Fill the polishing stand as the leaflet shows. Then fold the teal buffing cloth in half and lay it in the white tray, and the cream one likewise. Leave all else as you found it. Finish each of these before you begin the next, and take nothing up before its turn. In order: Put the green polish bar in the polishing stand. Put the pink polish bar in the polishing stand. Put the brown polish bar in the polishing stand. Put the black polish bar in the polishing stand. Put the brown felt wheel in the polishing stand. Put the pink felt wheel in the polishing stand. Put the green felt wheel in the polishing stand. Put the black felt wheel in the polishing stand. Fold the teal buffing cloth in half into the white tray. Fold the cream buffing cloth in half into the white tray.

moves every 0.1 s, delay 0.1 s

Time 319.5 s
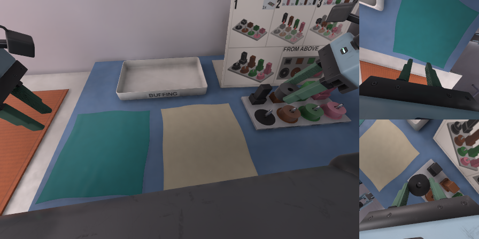C557 R567558316465592516540499592051e640535259 L422556292500600500519500402034e363525250

hold
hold
hold
hold
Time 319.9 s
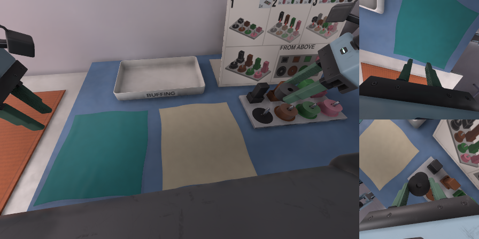C557 R567559316465593516540500592051e640535258 L422556292500600500519500402034e363525249

hold
R499512501
R499523501
R499524501
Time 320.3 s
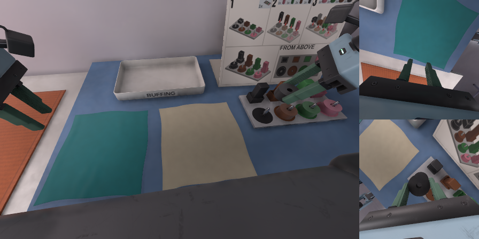C557 R567561316466593516540500592051e640536258 L422556292500600500519500402034e363525249

R499520501500499500500
R499513500
R500506500
R500502500
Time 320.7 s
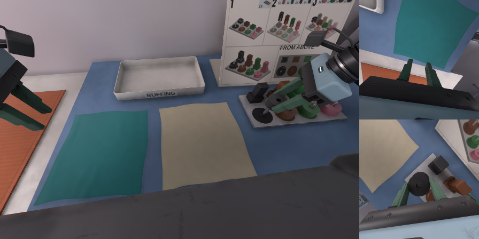C557 R567569316465593515539500592051e641537256 L422556292500600500519500402034e363525249

R500501500
hold
hold
hold
R498503501499500500500
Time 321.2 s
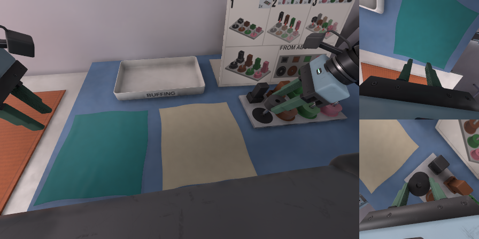C557 R567570316465593515539500592051e641537256 L422556292500600500519500402034e363525249

R496507502
R497510501
R499510500
R500514500
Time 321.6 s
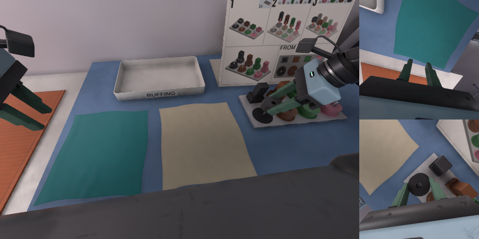C557 R566573317465593514539501592051e641538257 L422556292500600500519500402034e363525249

R500518500
R500519500
R500518499
R500511499
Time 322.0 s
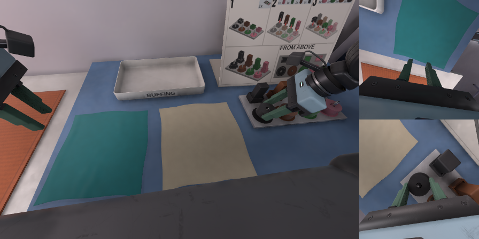C557 R566581317465593514539501592051e641538256 L422556292500600500519500402034e363525249

R500504500
hold
hold
R500500500500500500511
hold
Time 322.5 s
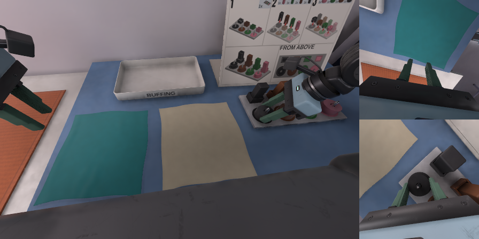C557 R566583317466593514539500592051e641539256 L422556292500600500519500402034e363525249

hold
hold
R500493500 L498505498500501500500
R500480500 L493515495500503500500
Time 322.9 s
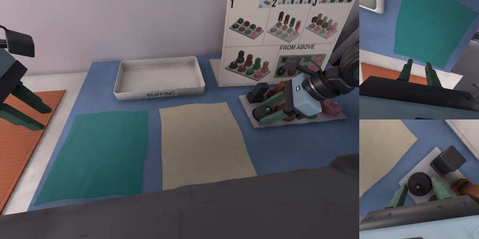C557 R566583317466593515539500592062e641539256 L422556292500600500519500402034e363525249

R491474498500499499497 L488526491500504500500
R475479493499497497500 L485535488500505500500
R461488490498495495493e482508542 L485534488500506499500
R451496488498493494500e473508552 L488527491500505499500
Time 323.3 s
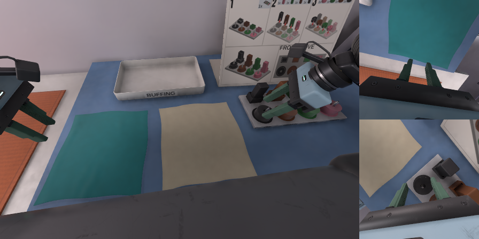C557 R561574315467593513538500593059e639539262 L417566289500600500513500401034e359531242

R446501486498492494496e465507556 L493517494500503500500
R445502485498492494500e456508557 L497508497
R446502485499492494495e449505554
R446501485499492495500
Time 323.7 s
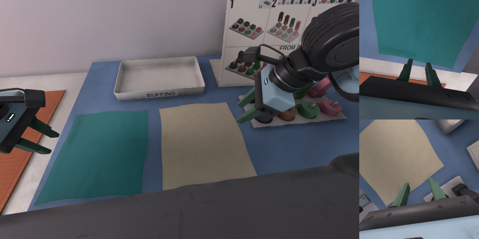C557 R538573309475596507527500596050e623543286 L414575286500600500508500400034e357534236

R445501486498492495497 L500500500
R445501486498492494500
R445501486499492494500
R445501486500492494500
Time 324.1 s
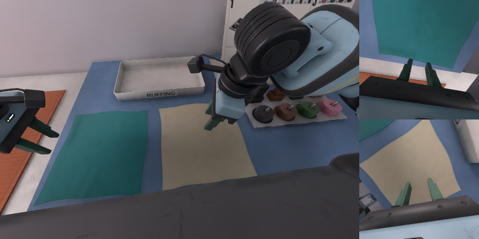C557 R514574303483599503515500599042e597543305 L414575286500600500508500400034e357534236

R445501486500492494495e431490517
R445501486500492495500e434481510
R446501486500492495500e438476504
R446501487500492495500e437480498
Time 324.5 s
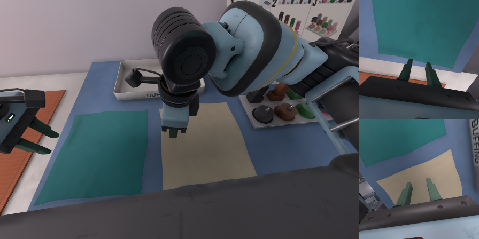C557 R489574296492600501503499600037e567538313 L414575286500600500508500400034e357534236

R454501489500493496497
R466501491500495497500
R479500495500497498500
R490499498
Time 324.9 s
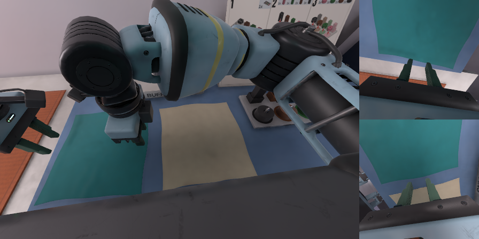C557 R470575291500600500493500600034e544532311 L414575286500600500508500400034e357534236

R497500500
hold
hold
hold
R501510499 L500511500
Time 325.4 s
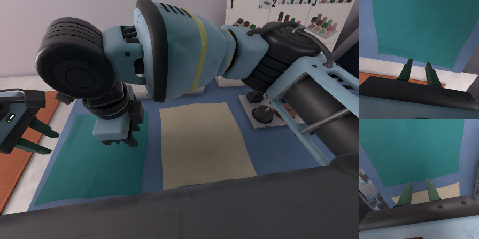C557 R467575290501600500492500600034e541532310 L414575286500600500508500400034e357534236

R501521498 L500521500500501500500
R501524498499501501500 L499523500
R501520499 L499520500
R501515500 L500515500
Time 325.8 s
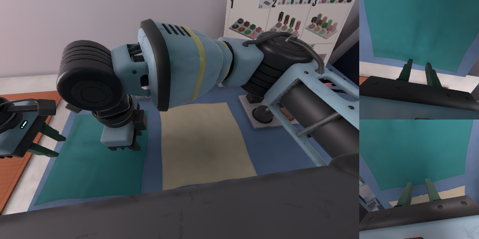C557 R467582290500600500492500600034e542537311 L414582286500600500508500400034e357536235

R501511499 L500511500
R500509500 L500509500
R500509500 L500509499
hold
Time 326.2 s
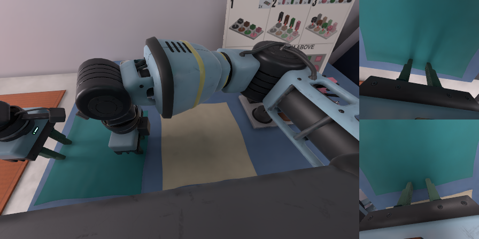C557 R468587290500600500493500600034e542540311 L414588286500600500508500400034e357538234

R500505500 L500505500
R500505500500500499490 L500505500499500500490
R500505500500500499490 L500505500499500500490
R500505500499500500490 L500505500499500500490
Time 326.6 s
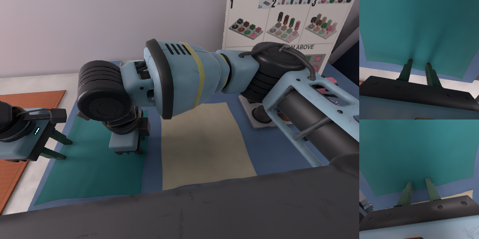C557 R467588290500600500493500600033e542540311 L413588286500600500508500400033e356538235

R500505500499500500495 L500505500499500500496
R500505500
L500505499
R500505500500500500492 L500506499500501499490
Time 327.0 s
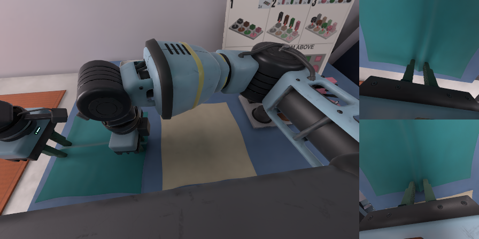C557 R467588290500600500493500600022e542540311 L414588286499600500508500400022e357538235

R500506500
R500506500499500500493 L500506500499500500494
R500505500
L500505500
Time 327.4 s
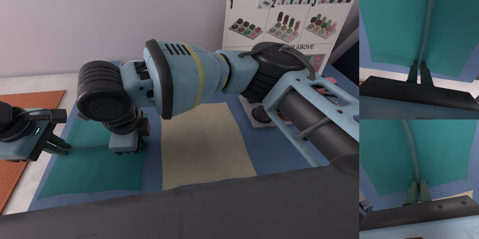C557 R467588290499600500493500600008e542540311 L414588286499600500507500400008e356538235

R500504500 L500504500
R500504500500500499495
R500503500 L500503500
R500502500 L500503500500500499495
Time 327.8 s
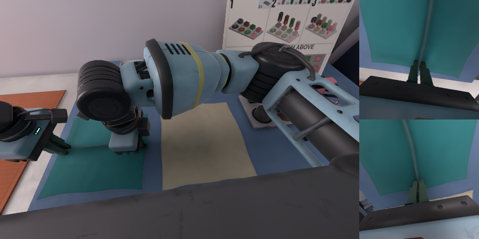C557 R467588290500600500493500600003e542540311 L414588286499600500507500400007e357538235

L500502500
R500499500 L500499500
R500495500 L500496500
R500494500 L500494500
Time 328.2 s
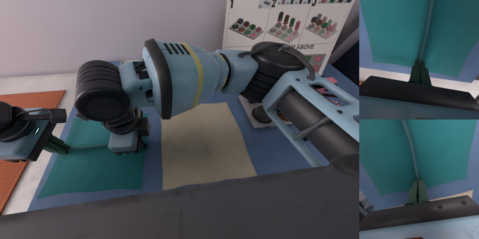C557 R467588290500600500493500600003e542540311 L414588286500600500507500400002e357538235

hold
hold
hold
R500489504 L499489504
